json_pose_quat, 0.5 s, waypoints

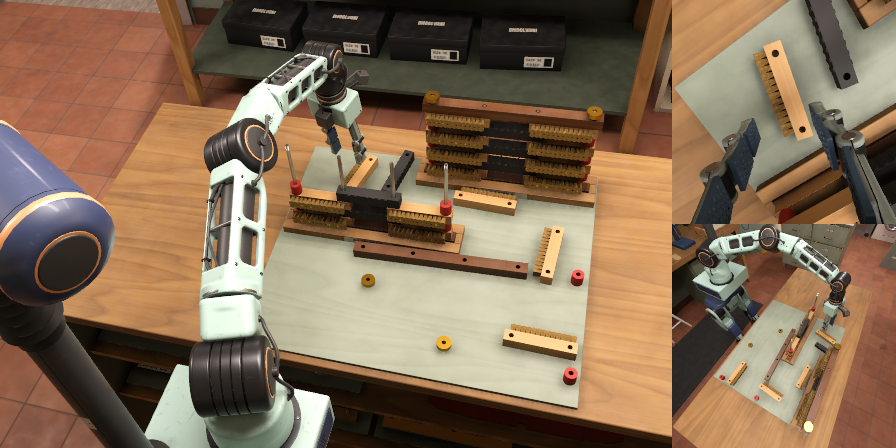R 743 55 951, 13 -5 -99, -33 -95 0, 55. Base. Camera -403 -382 2131, 60 26 -76, 27 -96 -11
{"arm": {"position": [0.743, 0.055, 0.951], "rotation": [0.012, 0.984, -0.164, 0.066], "gripper": 0.055}, "base": [0.000, 0.000, 0.000]}

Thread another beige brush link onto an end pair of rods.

{"arm": {"position": [0.754, 0.048, 0.926], "rotation": [0.009, 0.989, -0.130, 0.076]}}
